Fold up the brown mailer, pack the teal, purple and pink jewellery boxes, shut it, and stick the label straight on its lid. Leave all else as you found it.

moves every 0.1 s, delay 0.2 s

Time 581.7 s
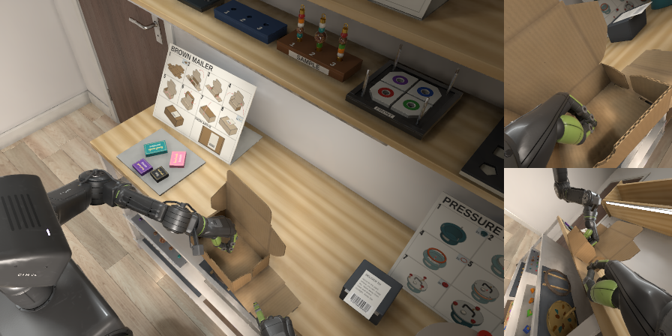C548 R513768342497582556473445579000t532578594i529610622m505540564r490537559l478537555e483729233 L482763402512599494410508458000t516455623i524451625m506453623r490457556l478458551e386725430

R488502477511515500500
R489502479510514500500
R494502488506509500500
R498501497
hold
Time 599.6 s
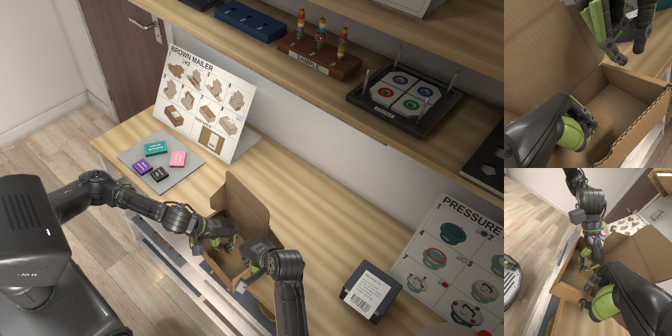C548 R502739373491600502454494588009t515529624i516563625m506544568r490541560l478540554e521718283 L482763402513599494410509458000t515460621i524453625m504454622r490458561l479460555e386726430

R511490490493514508500m500499504r500499505l501498503
R509491492494512507500r500500502l501499503
R505495496r500500502 Lt499500500m500494504
R501498500499502501500m500500502
Rm500501502l500501501
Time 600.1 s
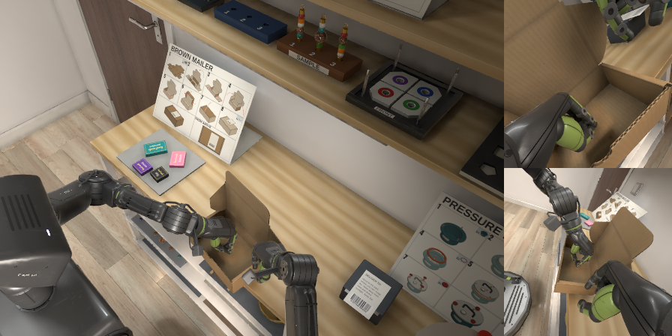C548 R506735368480598496471498596011t515528624i515566626m506542572r490540565l479538558e522715279 L482763402513599494410509458000t514460621i524453625m504454622r490458561l479460555e386726430

hold
Ri500501500
Rt500494502i500508502m499501507
Rt499481503i502521503m499505525 Li500499500
Rt500470501i505530500m498529545
Rt500468498i505528497m499552543
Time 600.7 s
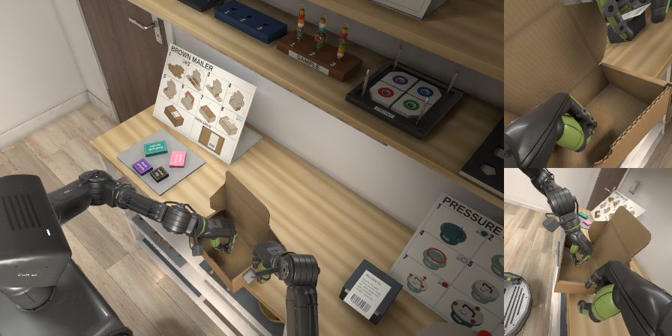C548 R506735369480598496472498596032t515516627i516582629m506545591r490540566l479539559e522715279 L482763402513599494410509458000t514460621i524452625m504454622r490458561l479460555e386726430

Rt501477496i506518496m500550524
Rt500488497i505512497m503535506
Rm502517499
hold
hold
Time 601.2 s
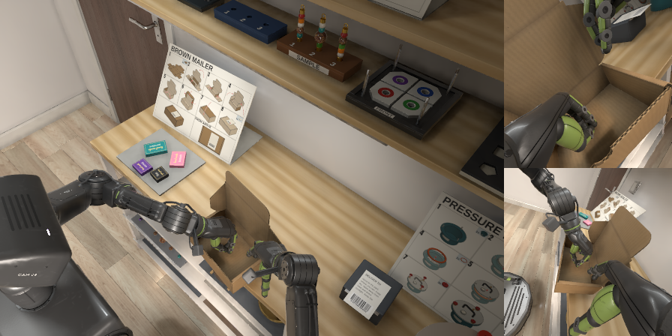C548 R506735369480598496472498596096t515488623i524606624m506603626r490540566l479539559e522715279 L482763402513599494410509458000t514460621i524452625m504454622r490458561l479460555e386726430

R507499495499506504500t500502501i500497501m500499500 L496514501
R514497489497511508500t500505501i500495501m500495500 L496512501
R516497486497514509500t500503501i500498501m500500501
R515497487497514508500t500510502i500496501m500497500r500500499 Lm499494504
R514496491498514509500t500504500i500496500m500495500r500500501
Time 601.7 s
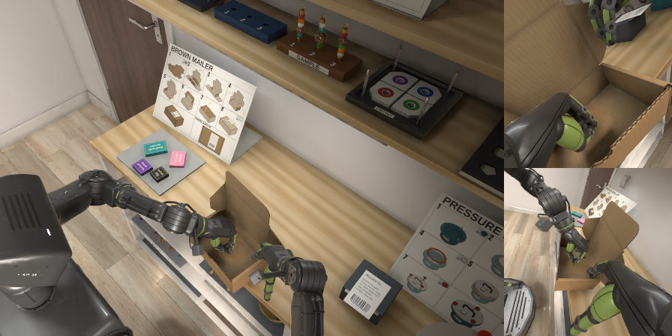C548 R510734365470595497485498599096t515491624i524602625m506603625r490540566l479539559e521713273 L482763402513599494410509458000t514460621i524452625m504454622r490458561l479460555e386726430

R514495495500513510500t500506501i500495501m500495500r500500499
R514497497500513510500t500500499i500497499m500496500r500500501
R514497498500513510500t500502500i500499500
R513496498500513510500t500510501i500496501m500494500r500500498l500500499
R513496498500513510500t500503500i500496500r500499500l500500501
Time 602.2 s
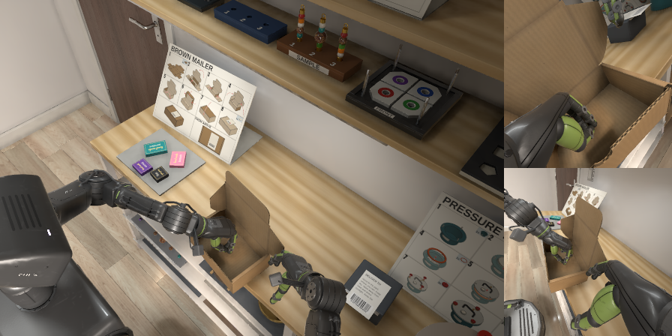C548 R517732361454588506511499599084t515498625i524596626m506597625r490540566l479539559e520712266 L482763402513599494410509458000t514460621i524452625m504454622r490458561l479460555e386726430

R513497498500513510500t500502499i500497499m500495500r500500501l500500501
R512496498501513510500t500499499i500494499m500495500r500500501
R512496498501513510500t500502500i500497500m500495500
R513497499501513510500t500504500i500494500m500495500
R513498505503513509500i500495500m500495500
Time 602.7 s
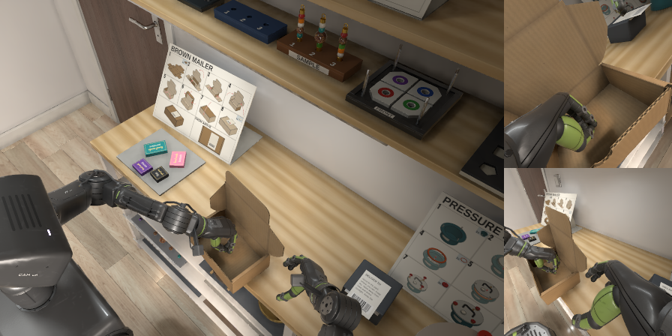C548 R524730360441578520535502594071t515503625i524589625m506589625r490540566l478539560e518711260 L482763402513599494410509458000t514460621i524452625m504454622r490458561l479460555e386726430

R514499512507513507500t500503500m500495500
R514501518509513506500t500503500i500496500m500496500
R514502520510513507500t500504500i500495500m500495500e496510501
R514501521511514507500e496510502
R514502520511514506500t500504500i500496500m500496500
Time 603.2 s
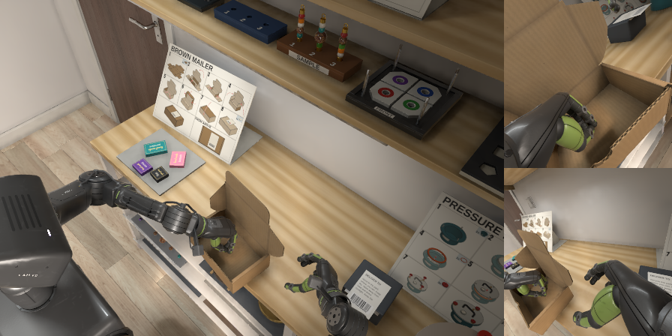C548 R533729368438562547558497581057t515509625i524582625m506581625r490540566l478539560e517714259 L482763402513599494410509458000t514460621i524452625m504454622r490458561l479460555e386726430

R511502521510512505500t500504500i500497500
R507503524508510505500t500504500
R497505531505506503500m500498500
R488506535t500509499i500495500m500495499r500500498l500500498
R482505528t500501500i500499500m501500500r500501500l501500500
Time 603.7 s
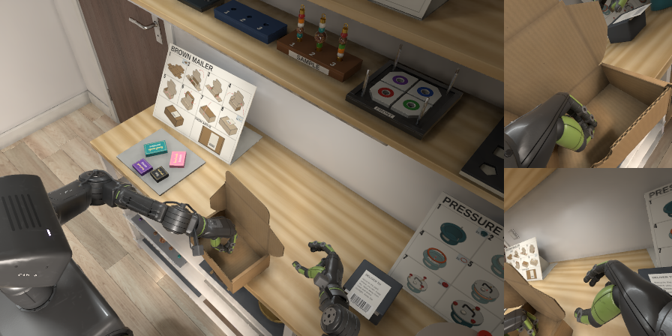C548 R537730380443550565572492569049t515514625i524578625m506578625r490540566l478539560e515721265 L482763402513599494410509458000t514460621i524452625m504454622r490458561l479460555e386726430

R481504516i500501500m500502500r500500501
R487502507t500497500r500500501l500500501
hold
hold
hold
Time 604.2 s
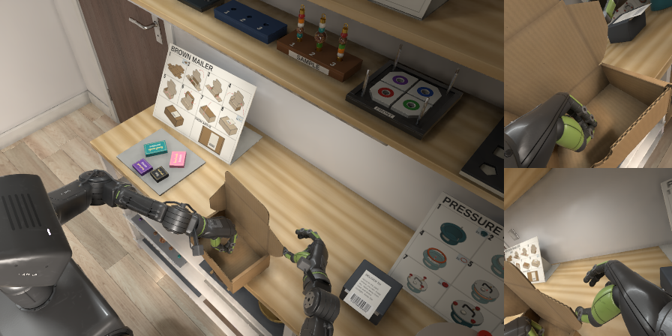C548 R530732388443549566572491569048t515516624i524578625m506578625r490540566l478539560e515724270 L482763402512599494410509458000t514460621i524452625m504454622r490458561l479460555e386726430

R493499495
R486499489
R483499488
R482500491
R480501494
R478502498
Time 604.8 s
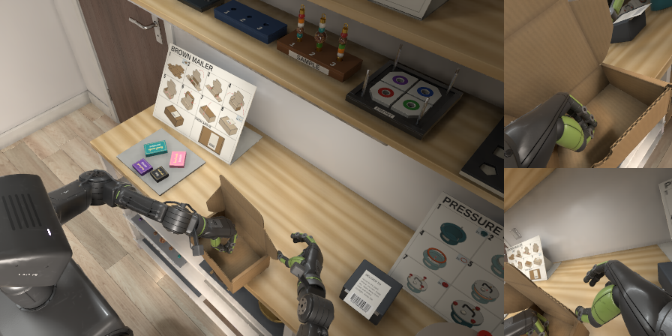C548 R525732384443550566572491569046t515517624i524578625m506578625r490540566l478539560e514722263 L482763402512599494410509458000t514460621i524452625m504454622r490458561l479460555e386726430

R477502502t501496501e499499496
R478503506
R480502511t502495501
R482500514500501500500t502498500
R486497515500503500500t501506500i500497500m500497500r500500499l501500499
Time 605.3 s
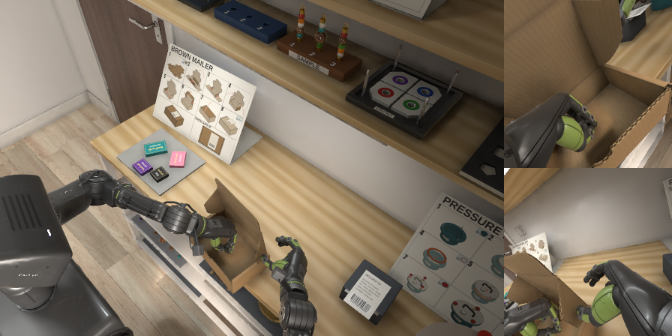C548 R514733384443550565572491569045t514518624i524578625m506578625r490540566l478539560e513723262 L482763402513599494410509458000t514460621i524452625m504454622r490458561l479460555e386726430

R490495515500505500500t502515498i499493499m500494499r500500497l501500497
R493495514501506499500t502522495i499490498m500490497
R495495512501506499500t503522494i499489498m500489497r500500497l501500497
R497495510502505498500t502514497r500500497l501500497
R497495509502504498500i500491499m500494500
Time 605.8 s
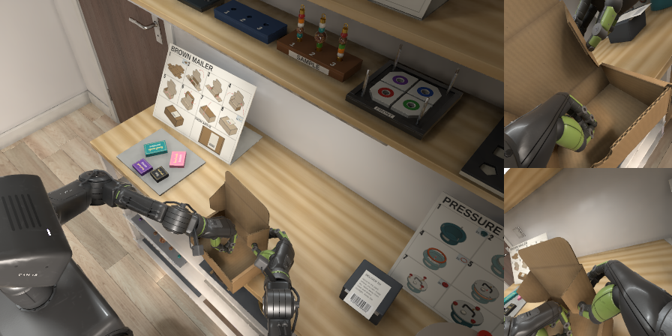C548 R508732391448550570576490564025t515531622i523571624m506570623r490540563l479539557e510731269 L482763402513599494410509458000t514460621i524452625m504454622r490458561l479460555e386726430

R498495508502504498500t501507498i500491498m500494499r500500497l500500498
R498496507t502509497i500491498m500494499l500501498
R498497506500501500500t502511497i500492499m500494499r500501498
R498498505499499501500t503512497i499493499m500495499r500501498
Rt503512496i499493498m500495499l500501499
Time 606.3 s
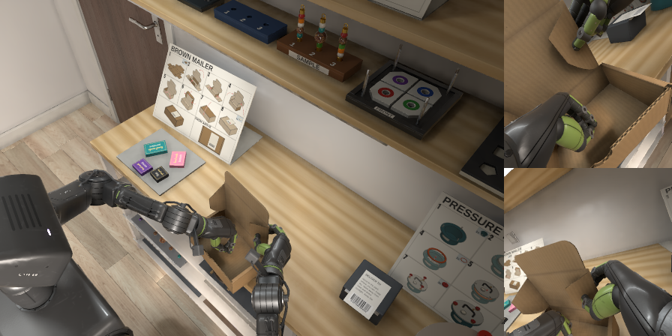C548 R508731394454549574580487558006t514540620i523561623m506561622r490540559l479540554e507736273 L482763402513599494410509458000t514460621i524452625m504454622r490458561l479460555e386726430

R497499504499498502500t503513495i499491497m500493498r499501498l500501499
R497499505499498502500t503514494i499490497l500501499
R497499505499498501500t503515494i499490497m499492497r500501499l500501499
R497499504499499501500t504516494i499490497m499492497r500501499
Rr500501499l500500499
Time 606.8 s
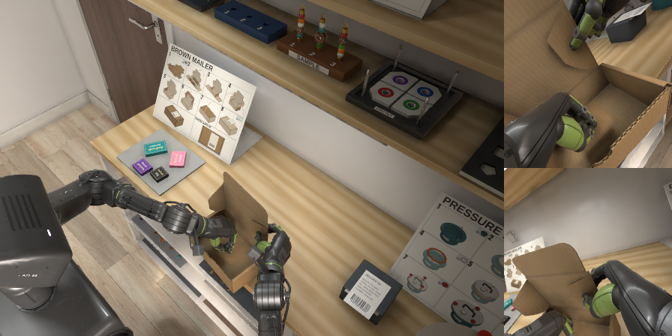C548 R508730395451549572579490560002t514542621i523559623m506558622r490541557l478542552e508734274 L482763402512599494410509458000t514460621i523452625m504454622r490458561l479460555e386726430

Rt504517493i499490497m500491497r500501499
hold
Rt504518493i498489497m500490496
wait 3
R499499504504498496500 L496516499
R500497505507498492500t503513495i499492497m499493497 L496519499
